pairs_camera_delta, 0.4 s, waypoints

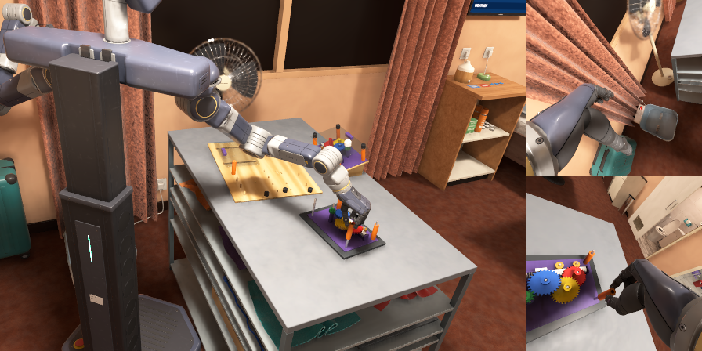R 275 150 1380, -10 85 52, 97 21 -15, 3, tips 16 33 124, 16 59 126, 7 45 63, -10 43 56, -22 41 51. L -790 -409 1681, -10 85 51, -28 47 -84, 96, tips 15 12 123, 21 -106 124, 4 -106 125, -13 -107 122, -28 -104 102. Base. Camera 924, 10 -85 -52

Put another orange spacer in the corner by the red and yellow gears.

R: position x=-4 y=+28 z=+18 grip=-3 thumb thumb_x=+0 thumb_y=+7 thumb_z=-2 index index_x=+1 index_y=-8 index_z=-3 middle middle_x=+0 middle_y=+0 middle_z=+0 ring ring_x=+0 ring_y=-1 ring_z=+0 little little_x=+0 little_y=+0 little_z=+0 | L: position x=+0 y=+0 z=+0 rotation rx=+0.1 ry=+0.0 rz=+0.0 | base forward=+0 left=+0 turn_left=+0.0
